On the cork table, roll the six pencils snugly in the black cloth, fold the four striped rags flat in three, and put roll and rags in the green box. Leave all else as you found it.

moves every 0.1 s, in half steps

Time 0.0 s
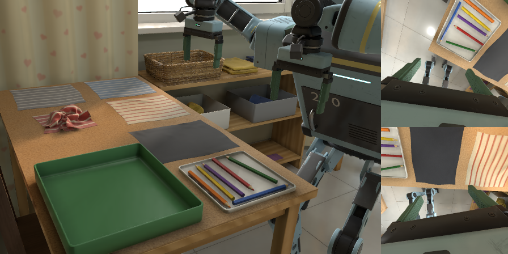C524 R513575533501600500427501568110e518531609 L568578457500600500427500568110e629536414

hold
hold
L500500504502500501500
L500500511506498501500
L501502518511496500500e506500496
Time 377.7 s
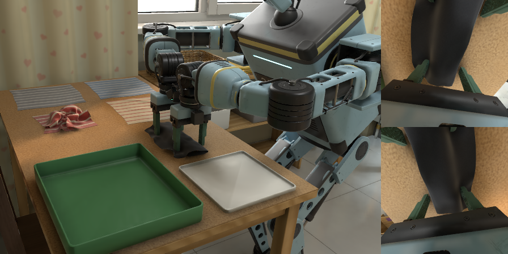C524 R490629523501600500415501448075e473569599 L506628498500600500586500552074e559573443

R502500501500500500497 L500500500500500500497
L502500501500500500496
hold
hold
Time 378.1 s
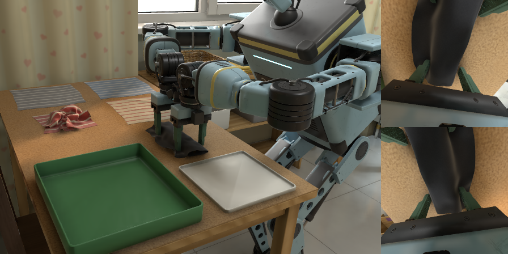C524 R491629524501600500415501448069e473569599 L506628498500600500586500552070e559573443

R500500500500500500497 L500500500500500500497
hold
R500500500500500500497
hold
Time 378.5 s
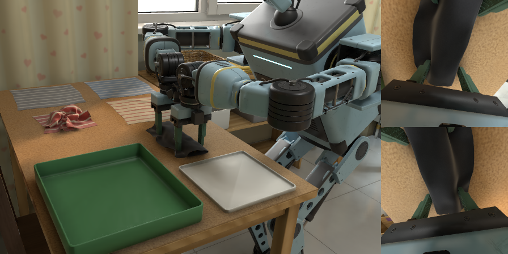C524 R491629524501600500415501448063e473569599 L506628498500600500586500552067e559573443

R502500501500500500497 L500500500500500500497
L502500501
R502500501500500500497 L502500501500500500497
L502500501
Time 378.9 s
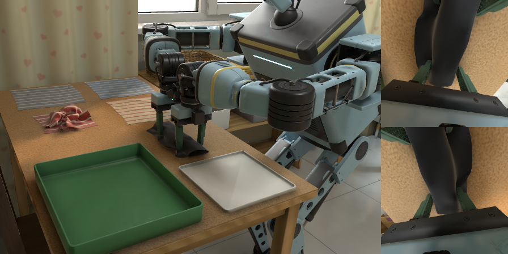C524 R491629524501600499415501448058e473569599 L506628498500600500586500552061e559573442

R501500503500500500497 L501500503500500500497
L501500503
R504500502500500500497 L504500502500500500497
L504500502
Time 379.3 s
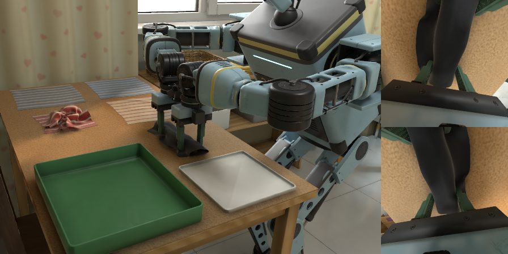C524 R491629524501600499415500448053e473569600 L507628498500600500586500552055e559573442

R504500502500500500497 L504500502500500500497
hold
R504502502500500500497e499492502 L504500502500500500497
R504502502 L504500502
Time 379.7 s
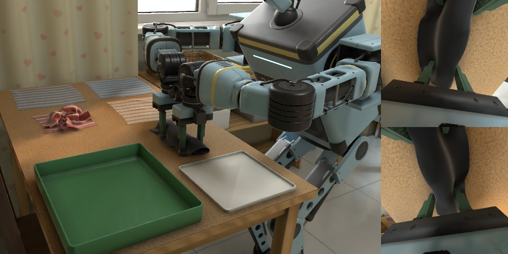C524 R492629524501600499415500448047e473568600 L508628499500600500586501552050e559573442

R504500502500500500497 L504500502500500500497
R504500502
R504500502500500500497 L503500503500500500497
R504500502
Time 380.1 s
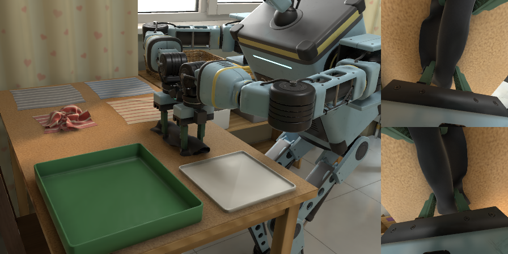C524 R493629525501600499415500448042e473568600 L508628499500600499586501552044e560573442

R501500503500500500497 L504500502500500500497
R501500503
R502500501 L502500501
hold
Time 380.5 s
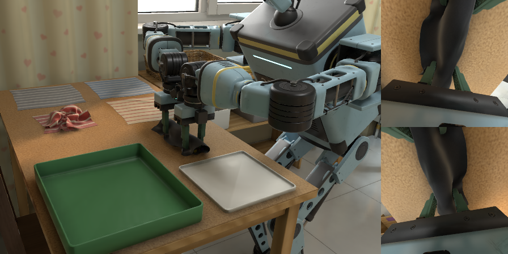C524 R493629525501600499415500448039e473568600 L509628499500600499586501552041e560573442

L502500501500500500497
R502500501 L502500501500500500496
hold
hold
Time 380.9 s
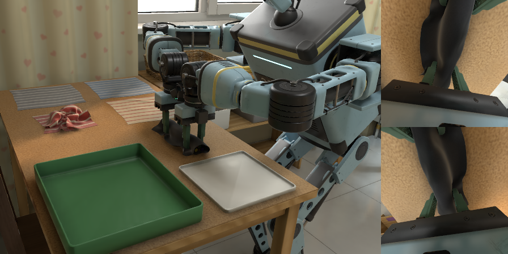C524 R493629525501600499415500448039e473568600 L509628499499600499586501552037e560573442

R500500500500500500497
R502500501500500500509 L502500501
hold
hold
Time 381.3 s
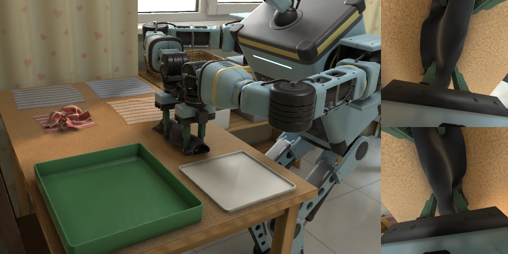C524 R494629525501600499415500448038e473568600 L509628500499600499586501552037e560573442

hold
hold
hold
hold
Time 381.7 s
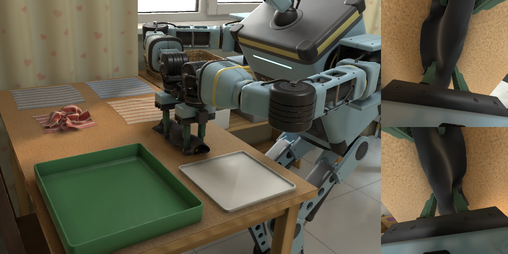C524 R494629525501600499415500448038e473568600 L509628500499600499586501552037e560573442

hold
hold
hold
hold
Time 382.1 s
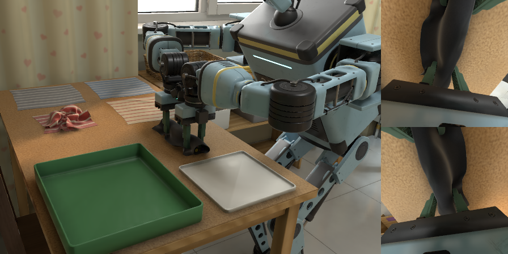C524 R494629525501600499415500448038e473568600 L509628499499600499586501552037e560573442

R502500501500500500497 L502502501500500500497
R504500502500500500509 L504502502500500500496
R504500502500500500497 L504500502
L502500501501500498497
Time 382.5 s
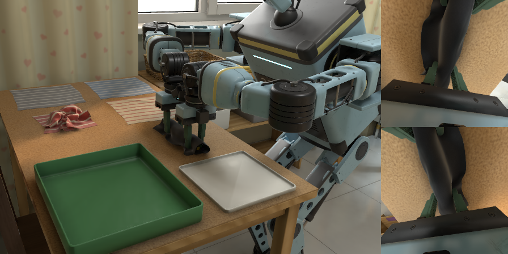C524 R494629526501600499415500448032e473568600 L510628500499600499586501552033e560573442

R501500503500500500497 L502500501
L501500503500500500497
R502500501500500500497
L502500501500500500497
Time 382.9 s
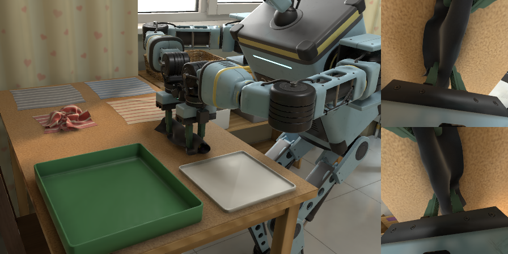C524 R494629526501600499415500448026e473568601 L510628500500600500586500552028e560573442

R500500500500500500497
hold
R500502500 L500500500500500500497
R502502501500500500497
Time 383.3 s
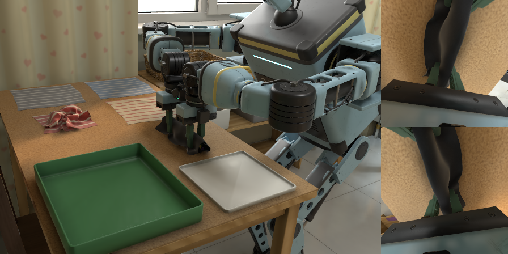C524 R494629526501600499415500448024e473568601 L510628500500600500586500552024e560573442

hold
hold
hold
L502502501
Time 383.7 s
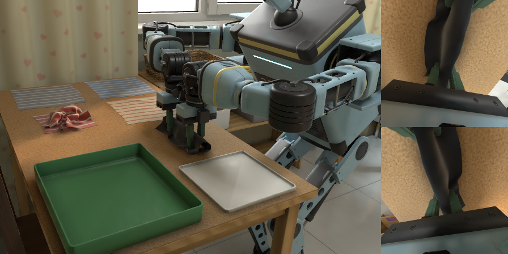C524 R495629526501600499415500448023e473568601 L510628500500600500586500552024e560573442

R502502501
hold
R502502501500500500496 L502500501
R500500500500500500509
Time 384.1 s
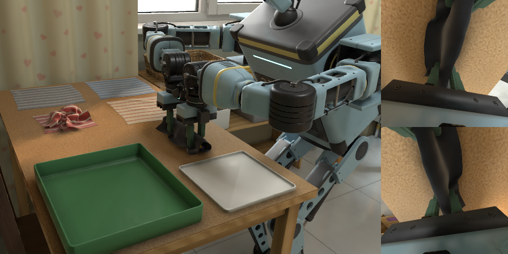C524 R495629526500600499415500448023e473568601 L510628500500600500586500552024e560573442

R500500500500500500509
hold
R500502500
hold
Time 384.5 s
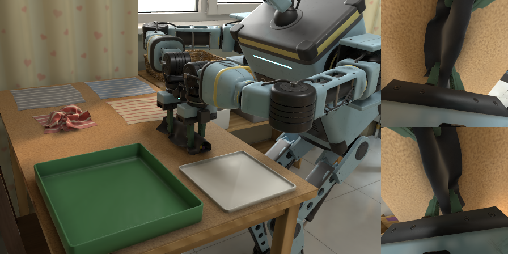C524 R495629526500600499415500448023e473568601 L511628500500600500586500552023e560573442

hold
hold
hold
hold
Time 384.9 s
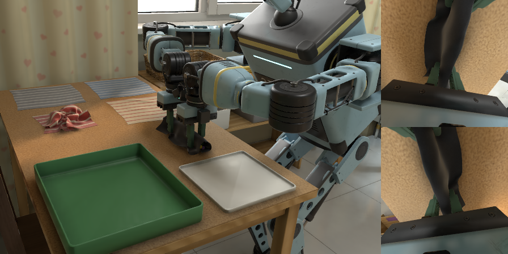C524 R495629526500600499415500448023e473568601 L510628500500600500586500552023e560573442

hold
hold
hold
hold
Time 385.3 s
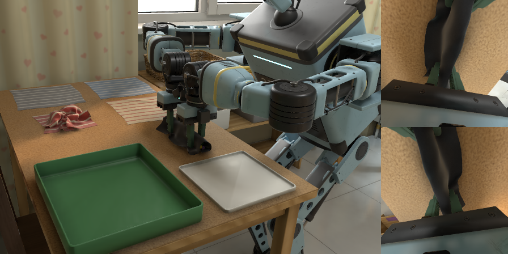C524 R495629526500600499415500448023e473568601 L510628500500600500586500552023e560573442

hold
hold
hold
hold
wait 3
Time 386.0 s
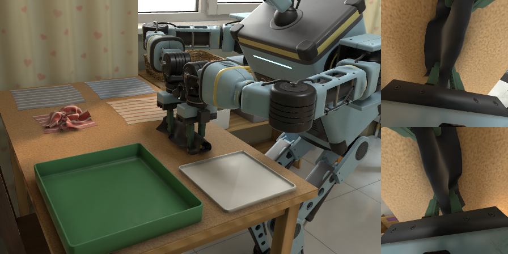C524 R495629526500600499415500448023e473568601 L510628500500600500586500552023e560573442

hold
hold
R498496499502502496500 L498494499501500498500
R496488498504502495500 L496488498502500495500
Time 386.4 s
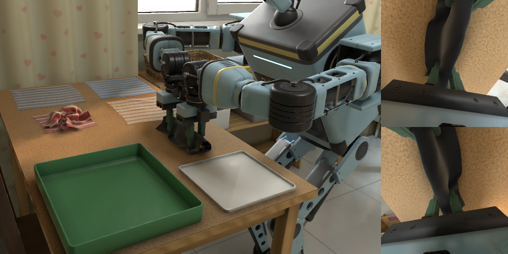C524 R495628526502600500414502448023e473568601 L510627500501600500586499552023e560573442

R495484498505500493500 L495486498503500493500
R495484496503500493500 L496486498505500493500
R497486497504500491500 L496484498505500493500
R496486498506500492500 L496484498506500492497
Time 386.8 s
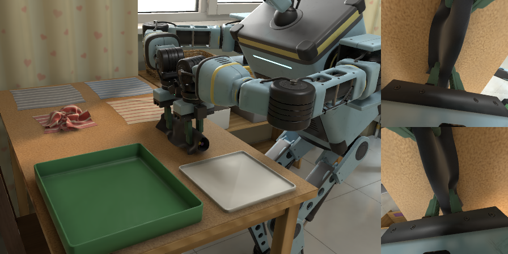C524 R494625525508600504415509448023e473567599 L509624500506600504585493552023e559572442

R496484498506500492500 L496484498507500490496
R496484498507500490500 L496484498507500488509e492490508
R496484498507500488500 L496484498506500487500
R497482497508500486500 L497484497508500486500
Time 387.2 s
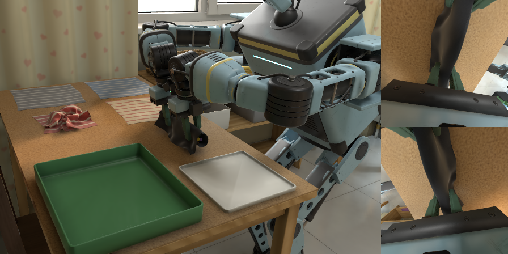C524 R493622525515599508416517449023e473566597 L509621499514599508584484551023e558570444

R497482497508500486500 L498484499508500486500
R496484498507500488500 L498486499507500488500
R498490499506500492500 L498488499506500492500
R500494500503500493500 L498492499503500493500
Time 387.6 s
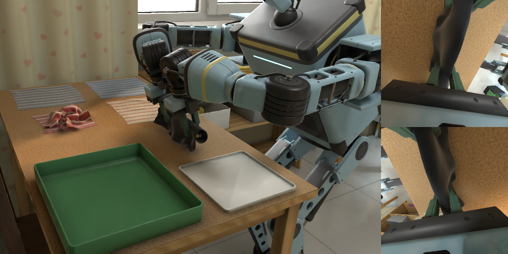C524 R493619525524596514418528450022e473566595 L508618499523596514582473550022e557570445

R500498500
R498498499500500500509 L500500500500500500509
R500500500
L500500500500500500509
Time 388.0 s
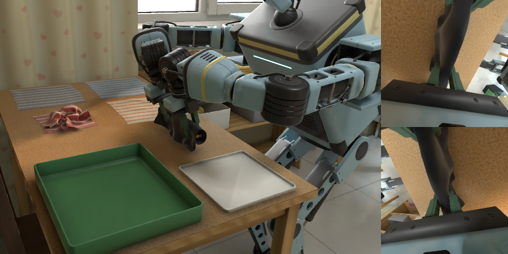C524 R493618525525596514418528450022e473566594 L508618499524596514582472550022e556570446

hold
L500500500
hold
hold
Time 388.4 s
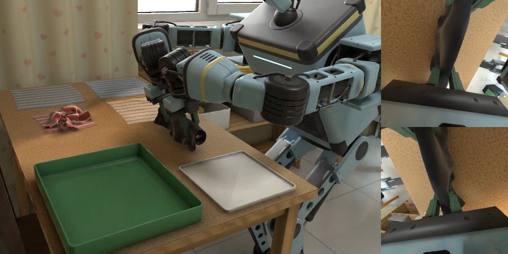C524 R493618525525596514418528450022e473566594 L508618499524596514582472550021e556570446

hold
hold
hold
hold
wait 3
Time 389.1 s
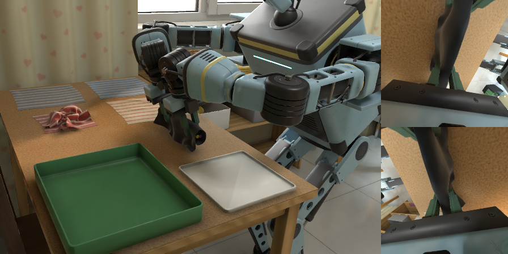C524 R493618525525596514418528450022e473566595 L508618499524596514582472550021e556570446

hold
hold
hold
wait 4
L500500500500500500509
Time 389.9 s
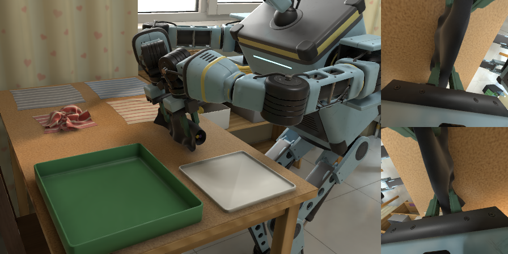C524 R493618525525596514418528450022e473566594 L508618499524596514582472550021e556570446

hold
hold
hold
hold
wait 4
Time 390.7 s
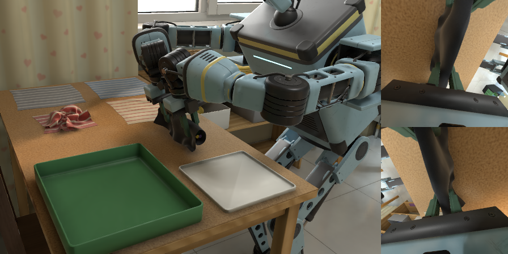C524 R493618525525596514418528450022e473566594 L508618499524596514582472550021e556571446

hold
hold
hold
hold
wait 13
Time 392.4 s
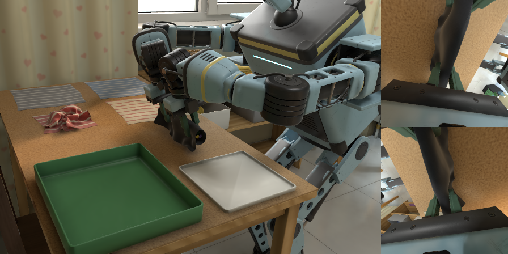C524 R493618525525596514418528450022e473566594 L508618499524596514582472550021e556571446

hold
hold
hold
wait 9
R498504499501500498500 L498504499
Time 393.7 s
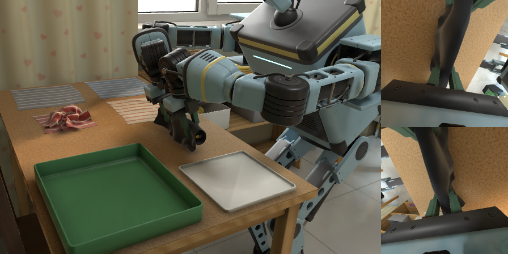C524 R493618525525596514418528450022e473566595 L508618499524596514582472550021e556571446

R496510498 L498510499501500498500
R496514498501500498500 L496514498
R497512497501500498500 L497512497
R495510496 L495510496501502498500
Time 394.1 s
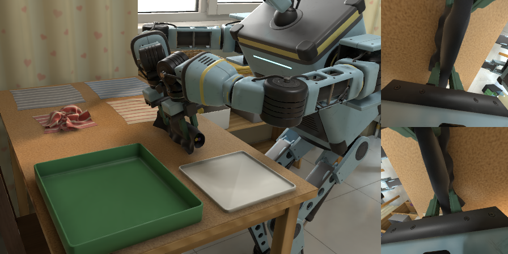C524 R492621524526595515419530450022e473568594 L507620499525596514582471550021e556572446

R493510497 L493510495
R491510496 L493510497
R492508494 L493508497
R492508494e501496494 L492508494
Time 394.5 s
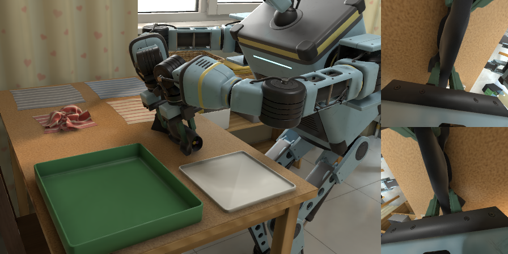C524 R490623523526595515419530450022e473569593 L506622498526595514582470549021e555573447

R490508493 L490508493501500503500
R488508493499500502500 L488508493
R488508493 L488506493499500502500
R488506493499500502500 L488506493
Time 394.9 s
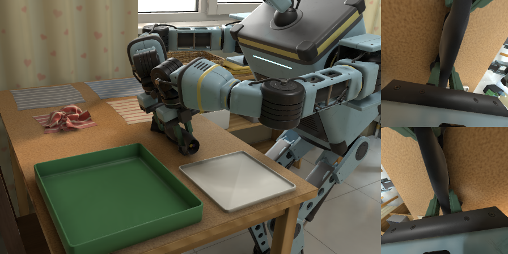C524 R488624522526596514419529450022e473569591 L504624496525596515582471549021e555574448

R488504493 L488506493499500502500
R488504493499502502500 L490506493499500502500
R487506494498500504500 L489504495499500502500
R487504494498500504500 L487504494498500504500
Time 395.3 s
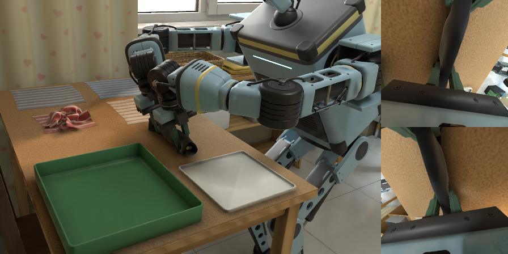C524 R486626520525596514418528450022e474569590 L501625495524596514582472550021e554574449

R488504493498500504500 L488504493497500503500
R489504491498500504500 L488504493497500503500
R488504493498500504500 L488502493498500504500
R488504493496500505500 L488502493498500505500
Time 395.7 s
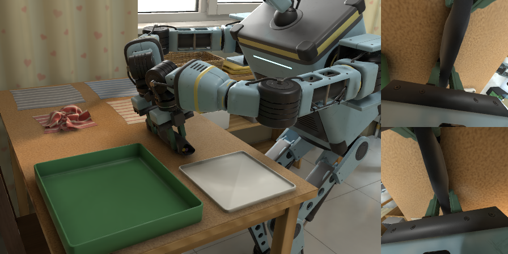C524 R483626519522597513418525449022e474569589 L498626493521597512583475550021e554574450

R488504493496500505500 L490504493498500505500
R490504493498500505500 L492504494498500505500
R492504494497502507500 L492504494498500505500e501492498
R491504496494502508500 L492504494494500508500
